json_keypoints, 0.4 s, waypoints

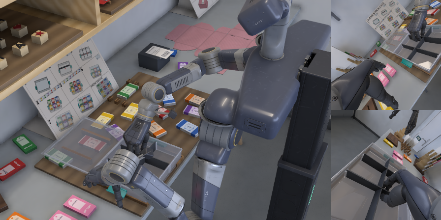R 421 113 45, -1 3 -100, 7 100 3, 11, tips 14 32 124, 23 57 127, 6 58 125, -10 42 57, -22 41 51. L 342 402 173, 0 0 -100, -94 34 0, 96, tips 15 12 123, 21 -106 124, 4 -106 125, -13 -107 122, -28 -104 102. Base. Camera -250 1098 1188, 39 -68 -62, -87 -50 0
{"right": {"points": [422.0, 109.7, 165.4, 419.4, 97.7, 45.1, 421.6, 128.1, 45.9], "thumb": [14.4, 32.0, 124.4], "index": [23.2, 57.1, 126.7], "middle": [6.3, 58.0, 125.4], "ring": [-9.8, 42.4, 56.6], "little": [-21.9, 41.4, 51.4]}, "left": {"points": [341.5, 402.2, 292.6, 287.4, 421.9, 172.4, 396.3, 382.0, 172.8], "thumb": [15.0, 12.0, 123.1], "index": [21.1, -105.7, 124.2], "middle": [4.0, -106.2, 125.3], "ring": [-12.5, -106.9, 121.5], "little": [-28.1, -104.4, 102.2]}, "base": [0.0, 0.0, 0.000]}

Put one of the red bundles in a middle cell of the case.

{"right": {"points": [421.9, 110.0, 176.0, 418.7, 89.9, 55.4, 422.2, 136.7, 56.7], "thumb": [15.5, 22.2, 124.4], "index": [23.4, 71.2, 125.1], "middle": [6.3, 71.5, 125.3], "ring": [-9.8, 41.3, 64.3], "little": [-21.8, 40.3, 57.4]}, "left": {"points": [341.2, 402.3, 292.7, 287.2, 422.1, 172.5, 396.1, 382.2, 172.9]}, "base": [-0.1, -0.2, 0.000]}
